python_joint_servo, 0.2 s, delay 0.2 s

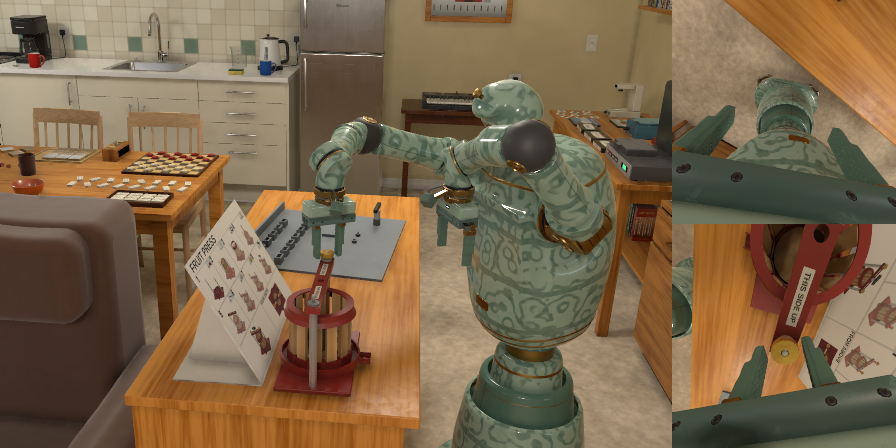R joints 120 7 -100 70 -106 108 -69, 559 -16 219, 2 -1 -100, 100 9 1, 41. L joints 147 24 -105 136 147 -79 121, 288 73 226, 0 0 -100, 0 -100 0, 110. Torso joints 251. Base. Camera 1010 1388 832, -30 -89 -35, -95 31 2
right.servo_j([2.091, 0.126, -1.751, 1.221, -1.850, 1.888, -1.205])
right.gripper.move(0.041)
left.servo_j([2.563, 0.421, -1.833, 2.374, 2.567, -1.373, 2.114])
left.gripper.move(0.110)
torso.move(0.251)
base.move(0.000, 0.000, 0.000)

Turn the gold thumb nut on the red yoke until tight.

right.servo_j([2.109, 0.129, -1.779, 1.227, -1.803, 1.854, -2.114])
left.servo_j([2.564, 0.421, -1.833, 2.374, 2.568, -1.374, 2.114])
